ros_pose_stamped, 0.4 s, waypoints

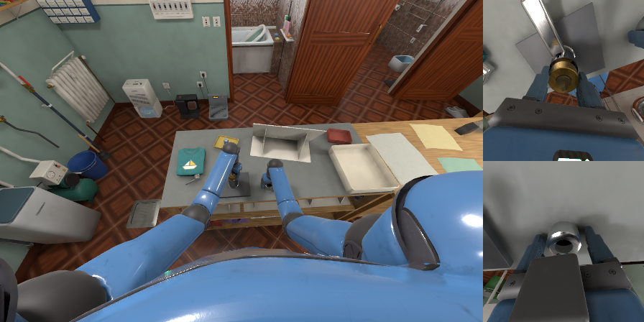R 498 -250 17, 0 0 -100, 0 -100 0, 75. L 541 -35 134, 0 0 -100, -65 -76 0, 48. Base. Camera 100 -12 924, 55 -9 -83, -16 -99 0
right_pose: {position: {x: 0.4982, y: -0.2500, z: 0.0170}, orientation: {x: 1.000, y: 0.000, z: -0.001, w: 0.000}}
right_gripper: {position: 0.0754}
left_pose: {position: {x: 0.5413, y: -0.0352, z: 0.1338}, orientation: {x: -0.938, y: 0.346, z: 0.002, w: 0.001}}
left_gripper: {position: 0.0481}
base: {forward: 0.0000, left: 0.0000, turn_left: 0.000}

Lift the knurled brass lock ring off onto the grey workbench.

right_pose: {position: {x: 0.4999, y: -0.2433, z: 0.0626}, orientation: {x: 1.000, y: 0.004, z: 0.007, w: 0.001}}
right_gripper: {position: 0.0484}
left_pose: {position: {x: 0.5407, y: -0.0203, z: 0.1835}, orientation: {x: -0.938, y: 0.347, z: 0.002, w: 0.001}}
left_gripper: {position: 0.0382}
base: {forward: -0.0001, left: -0.0001, turn_left: 0.000}
